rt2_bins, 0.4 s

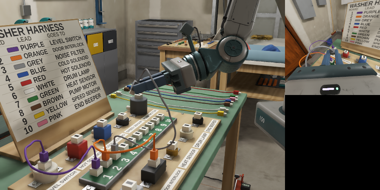R 621 205 224, 95 5 -31, 4 -100 -3, 15. Base. Camera 672 871 417, -9 -95 -30, -100 9 0

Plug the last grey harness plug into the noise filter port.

0 137 165 111 135 153 88 255 128 128 128
